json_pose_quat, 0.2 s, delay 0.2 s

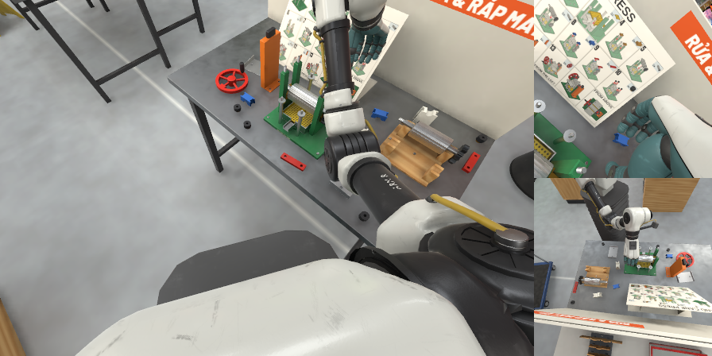R 556 -394 236, -13 -2 -99, 64 -76 -7, 41, tips 15 21 124, 21 76 125, 4 78 125, -13 77 121, -27 79 109. Base. Camera 71 -20 638, 44 -12 -89, -25 -97 1
{"arm": {"position": [0.556, -0.394, 0.236], "rotation": [0.014, -0.937, -0.343, 0.062], "gripper": 0.041, "thumb": [0.015, 0.021, 0.124], "index": [0.021, 0.076, 0.125], "middle": [0.004, 0.078, 0.125], "ring": [-0.013, 0.077, 0.121], "little": [-0.027, 0.079, 0.109]}, "base": [0.000, 0.000, 0.000]}

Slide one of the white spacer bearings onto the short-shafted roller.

{"arm": {"position": [0.526, -0.502, 0.196], "rotation": [0.008, -0.931, -0.363, 0.039], "gripper": 0.044, "thumb": [0.015, 0.018, 0.124], "index": [0.021, 0.077, 0.125], "middle": [0.004, 0.076, 0.125]}}
